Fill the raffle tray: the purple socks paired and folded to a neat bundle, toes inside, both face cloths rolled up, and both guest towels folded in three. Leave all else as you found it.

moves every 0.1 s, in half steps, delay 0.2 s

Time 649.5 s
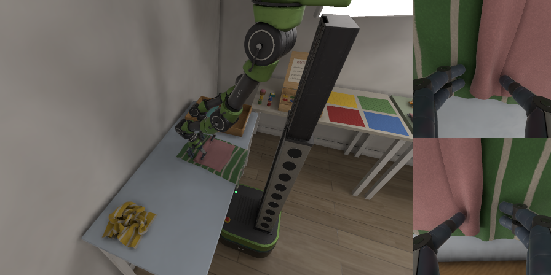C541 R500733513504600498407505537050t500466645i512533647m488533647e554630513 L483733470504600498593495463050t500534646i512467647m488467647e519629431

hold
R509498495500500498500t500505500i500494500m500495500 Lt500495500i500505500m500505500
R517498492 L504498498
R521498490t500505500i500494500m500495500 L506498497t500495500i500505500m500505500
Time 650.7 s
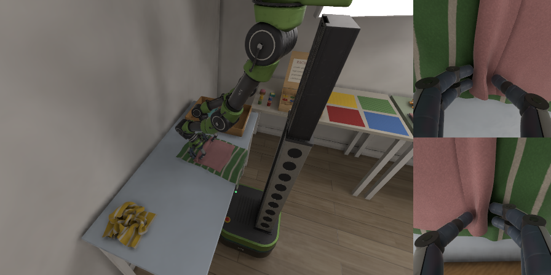C541 R504733512504600498407505537022t500479645i512517647m488520647e558632513 L483733470504600498593495463022t500520646i512480647m488481647e519629431

R502496500503500512500t500505500i500494499m500495500 L504496498503500510500t500494500i500505500m500506500
R504496500505500511500t500505500i500494499m500495500 L502496500505500511500t500494500i500505500m500506500
R504496500506500513500t500505500i500494500m500495500 L502498500505500511500t500494500i500505500m500506500
R502496498506500515500t500505500i500495500m500495500 L502498500506500515500t500494500i500505500m500506500
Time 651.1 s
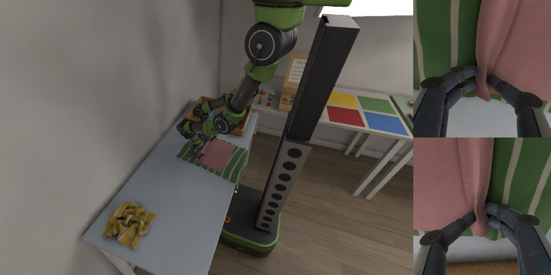C541 R504732512499600500407499537010t500485645i512510647m488514647e563633512 L483732470499600500593501463009t500513646i512486647m488488647e523631428

R502498498506500517500t500505500i500495500m500495500 L502498498506500517500t500494500i500505500m500507500
R502498498508500521500t500506499i500493499m500494499 L502496498509500523500t500493499i500506500m500507499
R504498498511500525500t500501499i500492499m500493499 L504496498509500525500t500497498i500507499m500509498
R504498500508500519500t500501499m500492499 L504498498508500519500t500498498i500508499m500509498
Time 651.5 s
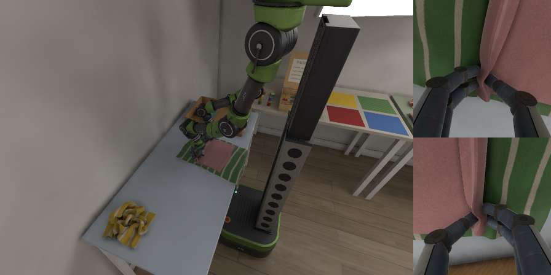C541 R503732512489599504408488537005t500488646i512508648m488511648e570635511 L483732470489599504592512463002t500510647i512489648m488491649e529634423

R504498500i500496498m500492499 L504498500i500509498m500504498
Rm500491498 Li500508499m500503498
Rt500505498i500493497m500494497 Lt500493497i500505497m500507497
Rt500511495i500488495m500491495 Lt500487494i500509495m500512495
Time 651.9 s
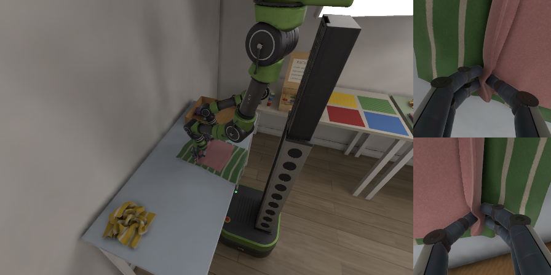C541 R504732512481598508409480536003t500486646i512506648m488507648e576636510 L483732470481598508591521464002t500512647i512493648m488493648e534635419

Rt500516493i500484493m500487493 Lt500482492i500514493m500516493
Rt500517492i500484492m500486493 Lt500481491i500515493m500517492
hold
hold
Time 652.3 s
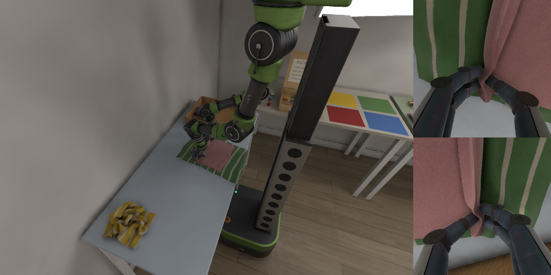C541 R503732512481598508409480536000t500488645i512504647m488506647e576636510 L483732470481598508591521464000t500511646i512493647m488494648e534635419

R506500497506500515500 L506500497506500515500
R511502495512500531500 L511502495511500529500
R517500492515500541500 L517502492515500541500
R517498492517500544500 L519498492517500542500
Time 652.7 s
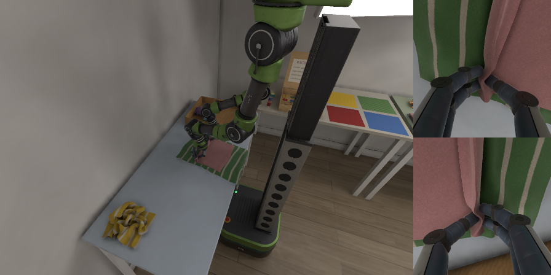C541 R504732512474596510411472536000t500488645i512504647m488506647e581636510 L483732470474596510589528465000t500510646i512493647m488494648e538636416

R517498492517500544500 L517498492517500544500
R515500494517500544500 L515500494517502544500
R515500494517500542500 L515500494517502542500
R517502494515500541500 L517502494517500540500
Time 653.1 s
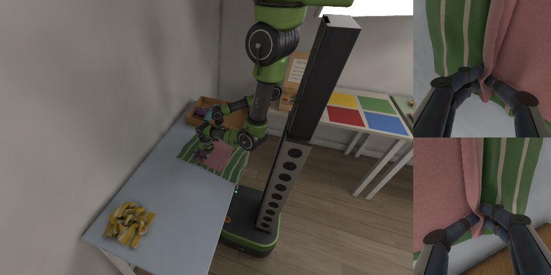C541 R506732511451585520421447532000t500489644i512504647m488506647e596636511 L486732469451585519579553468000t500510646i512493647m488494648e548636405

R519500492514500539500 L519500492516500538500
R521502492512500535500 L521502492514500535500
R521500492511500529500 L521500492511502529500
R519500492509498523500 L517500494510502521500
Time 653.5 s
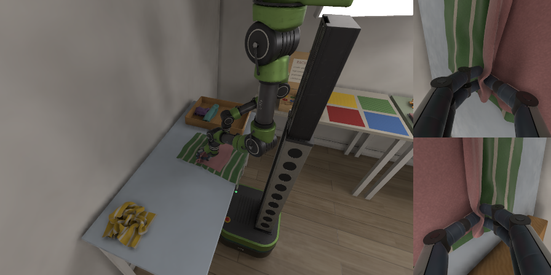C541 R508732510434570527435428526000t500489644i512505648m488506647e606635514 L488732468433570526565572474000t500510645i512493647m488494648e554636396

L511500495
L506500497503500506500
R502500500500500502500
hold
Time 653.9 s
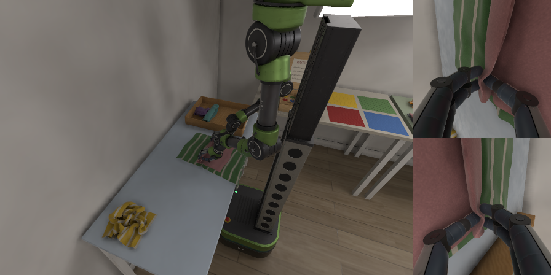C541 R510731509427562529443421523000t500489644i512505648m488506647e609634516 L490731467427562529558578477000t500510645i512493647m488494648e555635392

hold
hold
R500496500497500492500 L500498500499500494500
R500494500494500487500 L500496502497500488500
R500494498495500489500 L500496502497500488500
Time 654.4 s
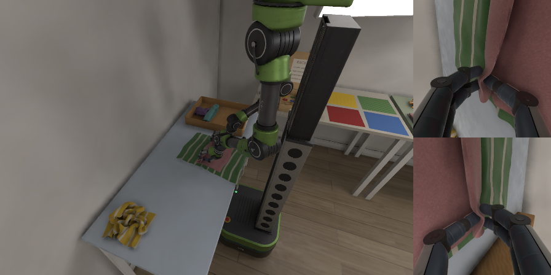C541 R510732509427562529443421523000t500489644i512505648m488506647e609634516 L490731467427562529557578477000t500510645i512493647m488494648e555635392

hold
hold
L500498500
hold
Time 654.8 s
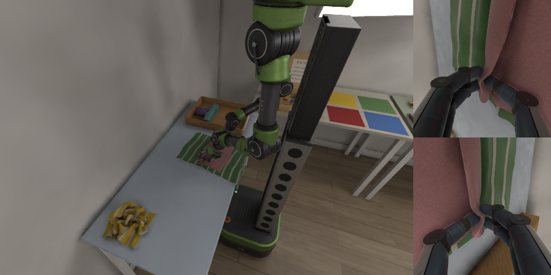C541 R510731509431567528438425525000t500489644i512505648m488506647e608634516 L490731467431567528562575475000t500510645i512493647m488494648e555635393

hold
R498500500 L498500500 B499500500
R492500503 L494500501 B497500500
R486500504 L486500504 B494499500
R480498504 L480498504 B490498499
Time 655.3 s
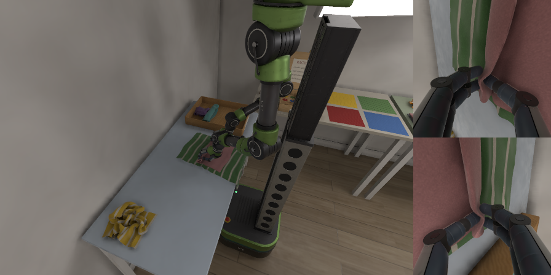C541 R510731509431567528438425525000t500489644i512505648m488506647e608634515 L490731467431567528562575475000t500510645i512493647m488494648e555635393

R476498505 L476498505 B488498499
R474498505500498500500 L474498505500498500500 B487498499
R470500505 L472498503 B487498499
R468500504 L470500503 B488499499
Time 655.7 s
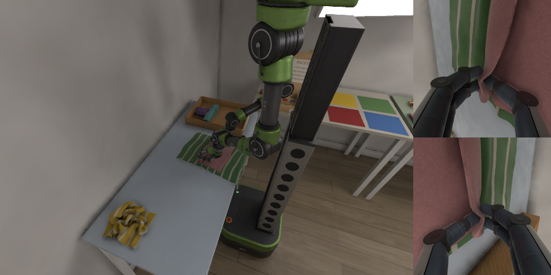C541 R511731509431567528438425525000t500489644i512505648m488506647e610635513 L491731467431567528562575475000t500510645i512493647m488494648e559636395

R472500503 L474498505 B491499500
R480500502 L480500504 B494499500
L488500501 B497499500
R494500503
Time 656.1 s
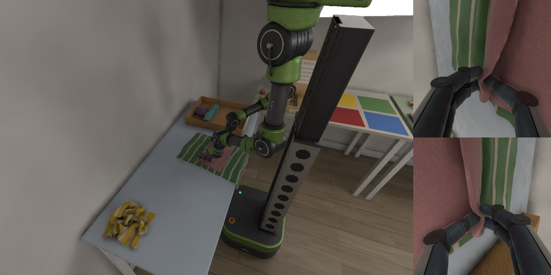C541 R511731509431567527438425524000t500489644i512505648m488506647e611635510 L491731467431567528562575476000t500510645i512493647m488494648e562636397

L498500500
hold
hold
hold
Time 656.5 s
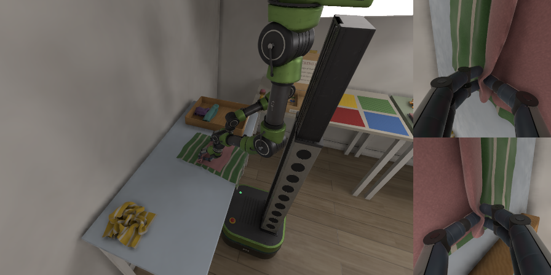C541 R510731509431567527438426525000t500489644i512505648m488506647e610635510 L490731467431567528562574475000t500510645i512493647m488494648e562636397

R502498498497500492500t500514494i500485493 L502498498497500492500t500484492i500514493m500516492
R502498500494500485500t500508497i500492496m500494496 L502498498494500487500t500490495i500507496m500508495
R502496500492500479500t500498500i500506498m500505499 L500496500492500479500t500502499i500496498m500495498
R500496500489500475500t500491501i500513499m500512499 L500496500491500475500t500510500i500489499m500488499
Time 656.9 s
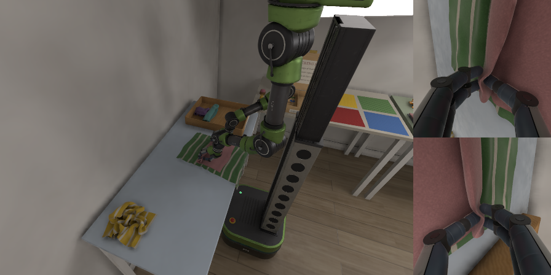C541 R510731509433570526435428525000t500489644i512505648m488506647e610636510 L490731467433569527565572474000t500510645i512493647m488494648e562636398

R502496500488500469500t500490501i500514499m500512499 L502496500488500469500t500511501i500489500m500488499
R504496498488500465500t500491501i500511500m500510500 L506496497486500465500t500510501i500491500m500490500
R506496497486500463500t500497500i500505500m500504500 L508496499486500463500t500503500i500496500m500496500
R507496495486500461500i500501500 L508496497486500461500i500499500
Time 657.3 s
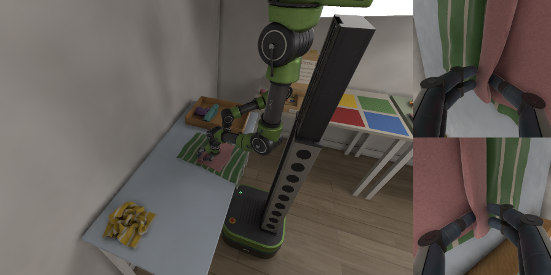C541 R511731509446581521424442530022t500480645i512518646m488518646e604636508 L490731467446581522576558470020t500520645i512482646m488482646e558636402

R508496497486500461500t500501500 L510496497484500462500
R510496497486500461500i500499500 L510496497484500462500
R512496497486500461500t500502500i500498500m500498500 L510496497484500462500
R509494495486502461500t500507498i500494499m500495499 L510494497486500461500
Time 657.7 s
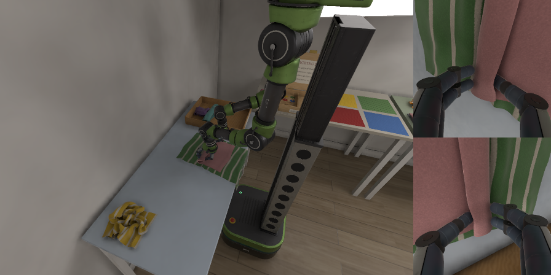C541 R512731508465593513414463534023t500480645i512520646m488520646e595636508 L492731466466593514586537466022t500520645i512481646m488481646e552636409

R507494495486500461500t500509497i500492498m500493498 L508492497486500461500
R506492497486500461500t500506498i500495499 L506492497486500461500
R506492499486500461500t500502500m500497500 L504492498486500461500
R504494500486500461500t500499501i500500501m500500501 L504494498484500462500
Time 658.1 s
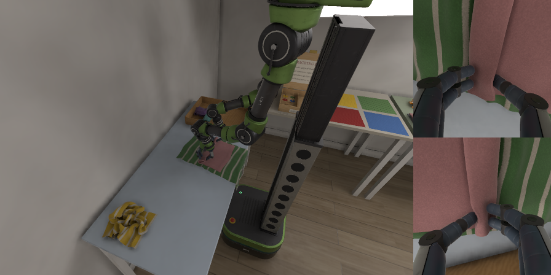C541 R514730507487599505408486536010t500487643i512513645m488514645e583636508 L494730466487599505592514463022t500520645i512481646m488481646e543635417

R504496498483500460500t500498501i500501500 L504496500484500462500
R504500498486500461500i500501500 L504498500486500461500
R502502498486500463500t500499501 L502500500486500465500
R502502500488500467500t500499501m500501501 L502500498488500469500
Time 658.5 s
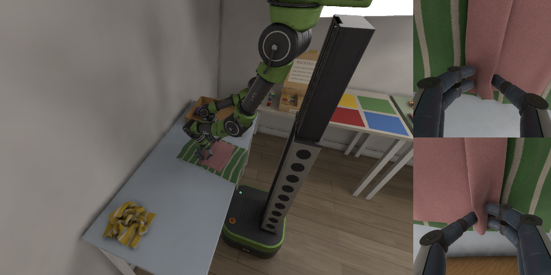C541 R515730507510599496408511536012t500485644i512514646m488514646e567632510 L495730465510599496592489463022t500520645i512481646m488481646e529630427

R502498500491500477500t500499501i500501501
hold
L506498495498498496500
Ri500499500
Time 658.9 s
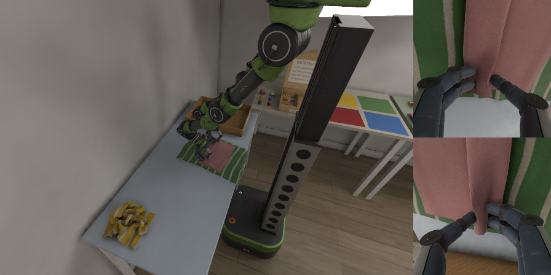C541 R515730507525596490410527535014t500484645i512515646m488515647e552625512 L495730465523597491590475464021t500520645i512482646m488481646e516621437

Li500499501m500499501
L504496498500500500500
L502498500
hold
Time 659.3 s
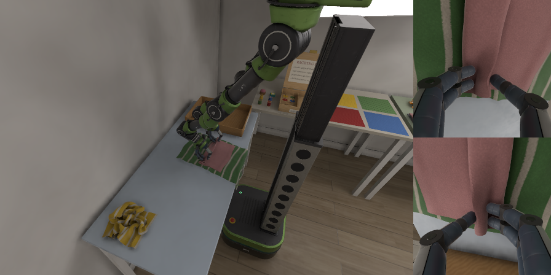C541 R516730507525596490410527535014t500484645i512514646m488515647e551625512 L495730465524597491590474465022t500520645i512481647m488481647e515620438

Li500499500
hold
R504498500i500501500 Lt500506500i500492500m500494499
R506498499500502500500t500496500i500504500m500504500 L506498497i500490500
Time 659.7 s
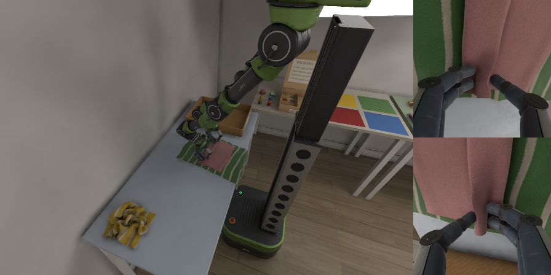C541 R516730507525596490410527535014t500484645i512514646m488515647e551625512 L495730465524597491590474465022t500520645i512481647m488481647e514620438

R508500499t500492500i500509500m500508500 L508498497500502498500i500490500m500495500
R510498497t500490500i500510500m500510500 L509496495i500493500
R510498497t500493500m500507500 L508496497
R509496495 L507496495500500498500
